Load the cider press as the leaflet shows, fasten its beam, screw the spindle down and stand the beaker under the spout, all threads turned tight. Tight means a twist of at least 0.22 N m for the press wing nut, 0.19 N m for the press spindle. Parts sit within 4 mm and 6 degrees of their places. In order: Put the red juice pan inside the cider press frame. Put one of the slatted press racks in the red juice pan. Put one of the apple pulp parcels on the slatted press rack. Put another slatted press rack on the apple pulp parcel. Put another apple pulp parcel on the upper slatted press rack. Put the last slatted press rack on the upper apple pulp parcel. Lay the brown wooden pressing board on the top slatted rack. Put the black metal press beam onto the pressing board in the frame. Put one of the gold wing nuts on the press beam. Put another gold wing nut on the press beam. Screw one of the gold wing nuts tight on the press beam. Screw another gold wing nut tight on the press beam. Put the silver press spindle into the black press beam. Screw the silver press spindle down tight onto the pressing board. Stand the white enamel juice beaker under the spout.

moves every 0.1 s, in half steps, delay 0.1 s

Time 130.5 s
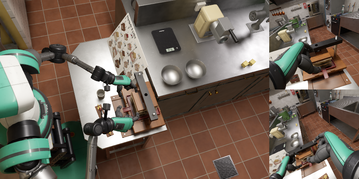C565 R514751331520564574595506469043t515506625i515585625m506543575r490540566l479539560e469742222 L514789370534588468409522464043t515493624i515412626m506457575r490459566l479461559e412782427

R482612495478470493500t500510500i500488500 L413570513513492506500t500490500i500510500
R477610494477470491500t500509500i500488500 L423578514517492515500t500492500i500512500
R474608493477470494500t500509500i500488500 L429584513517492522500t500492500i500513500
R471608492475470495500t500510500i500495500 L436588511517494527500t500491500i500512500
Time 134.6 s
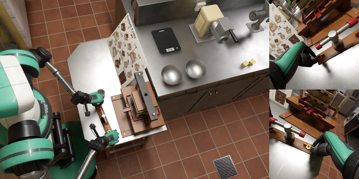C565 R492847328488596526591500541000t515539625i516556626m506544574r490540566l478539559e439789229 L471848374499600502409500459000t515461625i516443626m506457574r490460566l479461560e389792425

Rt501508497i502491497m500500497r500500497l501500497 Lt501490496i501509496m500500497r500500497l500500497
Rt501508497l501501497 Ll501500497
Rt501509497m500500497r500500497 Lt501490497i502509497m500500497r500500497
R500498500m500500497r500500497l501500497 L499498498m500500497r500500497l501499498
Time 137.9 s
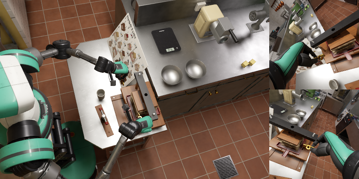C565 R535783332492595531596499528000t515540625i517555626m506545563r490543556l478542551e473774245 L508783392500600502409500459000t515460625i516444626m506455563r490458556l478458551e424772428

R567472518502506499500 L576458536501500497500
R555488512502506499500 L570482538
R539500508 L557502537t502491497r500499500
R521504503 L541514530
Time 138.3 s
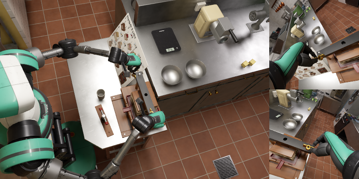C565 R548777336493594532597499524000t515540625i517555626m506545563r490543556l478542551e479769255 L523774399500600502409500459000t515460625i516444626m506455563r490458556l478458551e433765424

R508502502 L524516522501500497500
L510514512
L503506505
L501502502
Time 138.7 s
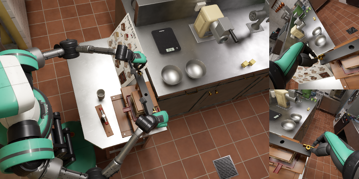C565 R551777337493594533597499523000t515540625i517555626m506545563r490543556l478542551e480768256 L529777404500600502409501459000t515460625i516444626m506455563r490457556l478458551e435764423

hold
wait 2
R500500500
Rt503508497
hold
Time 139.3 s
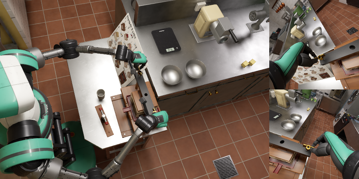C565 R551777337494594533597499523000t515540625i517555626m506545563r490543556l478542551e480769256 L530777404501600502409502459000t515460625i516444626m506455563r490457556l478458551e435764423

hold
R500504500 L500506500498500497500
R501508497499500503500 L503512501495500496500
R501512497 L501514502
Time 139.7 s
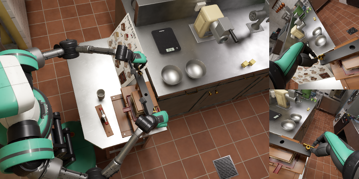C565 R551778337494594533597499523000t516540624i517555626m506545563r490543556l478542551e480769256 L530778404502600501409502459000t515460625i516444626m506455563r490457556l478458551e434765423

R500510500 L501510502
R498508501 L498506501
R497504499 L497504499
R499502498 L500504500
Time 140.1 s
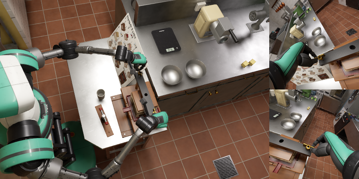C565 R551780337492594532597500523000t517540624i517555626m506545563r490543556l478542551e480769256 L530780404503600500409502459000t515460625i516444626m506455563r490457556l478458551e433766423

R501502502 L503504501
R501504502 L502506499
R498506501 L499506498
R497508499 L499506498
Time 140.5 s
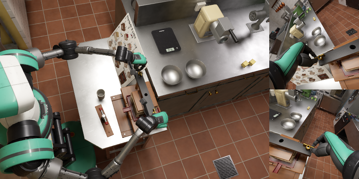C565 R551781337492594532597500523000t517540624i517555626m506545563r490543556l478542551e480769256 L530781404503600500409502459000t515460625i516445626m506455563r490457556l478458551e433766423

R497508499500504500500 L499506498500502500500
R497504499500516500500 L502506499500516500500
R494504499500530500500 L506504501500530500500
R493502500500538500500e495514510 L507504503500538500500
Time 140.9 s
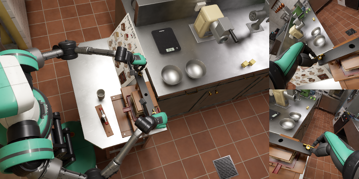C565 R551782337494594533598500519000t516540624i517555626m506545563r490543556l478542551e479770256 L530782404503600500407502463000t515460625i516445626m506455563r490457556l478458551e432767424

R493502500500538500500 L507504500500538500500
R496502501500524500500 L504504499500526500500
R497502499500510500500
hold
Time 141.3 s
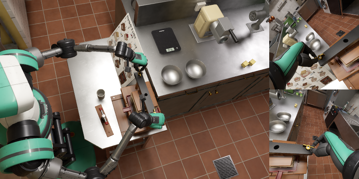C565 R550782337502594533600499496000t516540624i517555626m506545563r490543556l478542551e479772258 L531782404503600499401503485000t515460625i516445626m506455563r490457556l478458551e431766425

hold
Rt501508498i501491497
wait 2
R500502500t500504499i500495499 Lt501495499i500504499
R498502501t500500499i500499500 L499504498499500498500t500501500i500501500
R495502503495494492500t500499500i500501500 L496504498497500492500i500499500
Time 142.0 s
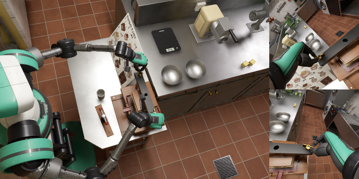C565 R550782337502594534600499495000t516540625i517556626m506545563r490543556l478542551e479772258 L531782404503600499401503486000t515460625i516445626m506455563r490457556l478458551e431766426

R493502504489490483500t500498500i500501500 L495506496496500483500t500502500i500499500
R492502505487488477500t500497500i500502499 L494506494496500479500t500502500i500498500
R491500504486488475500t501496500i500502499 L492504495495500477500t501503500i500497500
R491500504486488475500t500491500i499508499m500498503r500498503l501498503 L492504495494500476500t500510499i499491499m500501504r500501502l500501501
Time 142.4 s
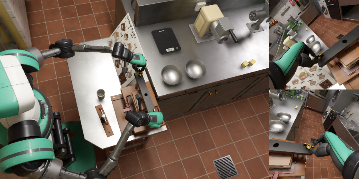C565 R549782337510595528599490501000t516538624i517558626m506545563r490543556l478542551e478772256 L531783403512599497402512486000t515462625i516443626m506455563r490457556l478458551e426770427

R492500503488488474500t500486500i499514499m500497505r500497504l500499503 L492506495495502477500t501516499i499485498r500502506l500502505
R494502502488488474500t499483500i499520498m500499507r500498507l501498506 L494506494495500477500t500517499i499478497m500501508r500501505l500501504
R494504502487488477500t499487500i499512500m500500506 L495506496496500479500t500513500i500486500r500501503l500501503
R494502502493492485500i499504501m500501506r500499503l500499502 L495506496496500486500i500495501m500500506r500500502l500500502e475510509
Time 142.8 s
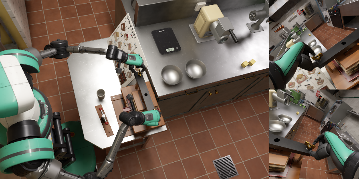C565 R548783337524595521596473511017t516525624i516573625m507542568r490540560l478540554e476773252 L530784403528596493405527485019t515476624i515428624m506457567r490459561l478460555e419775429

R493502500i500498501r500500502l500500502 L494504499t500502500m500500504r500500502
R494500499r500500502l500499502 L494502499r500500502
R494502499t500499500r500500502 L494502499r500500502l501500502
Rm500500501r500500502l501500502 Lr500500502
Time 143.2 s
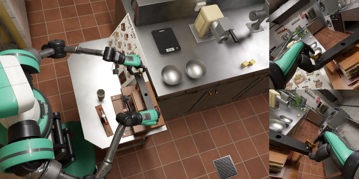C565 R547783337530593519593467515027t515518624i515576625m507543573r490540564l478539558e475773250 L529785402534594491407532485028t515483624i515423625m506457574r490459563l478460557e415777431

L497500499r500500502
Ll500500501
Lr500501501
Ll500501501
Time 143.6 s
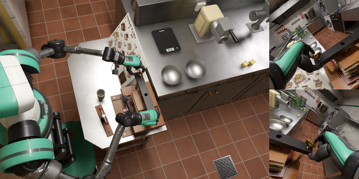C565 R547783337530594519593467515027t515517624i515576625m506543574r490540566l479539560e475774250 L529785402534594491407532485027t515482624i515423625m506457574r490459566l478460559e414777431

R491500497 L500500493
R475502490498498501500 L499498477502500499500
R461504492 L492498465
R459504503 L480500463
R463502517e504492499 L470500472
